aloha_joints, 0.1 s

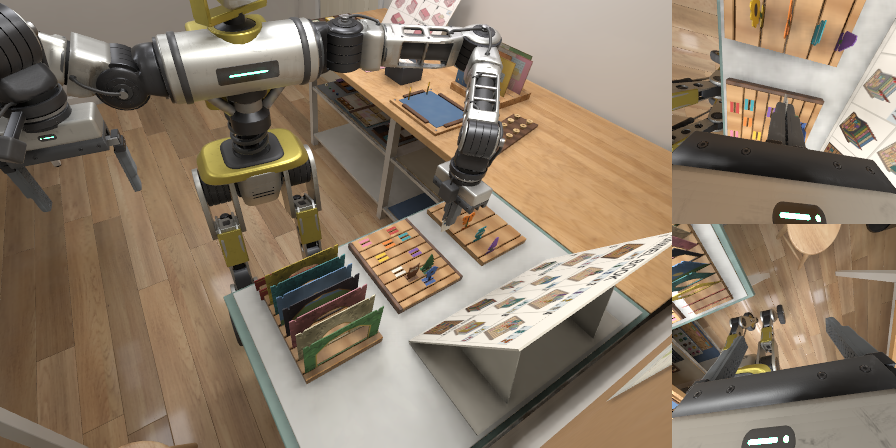R joints -6 119 29 126 -54 89 -135, 298 -286 340, 0 0 -100, 0 -100 0, 110. L joints 87 74 -97 112 85 -81 -45, 386 345 127, 0 0 -100, 99 13 0, 1. Torso joints 438. Base. Camera 795 -110 700, -62 27 -73, 38 92 2
[1.512, 1.294, -1.693, 1.948, 1.489, -1.414, -0.779, 0.01, -0.106, 2.072, 0.512, 2.205, -0.948, 1.558, -2.353, 1.00, 0.438, 0.000, 0.000, 0.000]

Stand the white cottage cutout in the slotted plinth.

[1.505, 1.154, -1.701, 1.955, 1.476, -1.405, -0.630, 0.00, -0.103, 2.073, 0.514, 2.201, -0.944, 1.562, -2.355, 1.00, 0.436, 0.000, 0.000, 0.000]
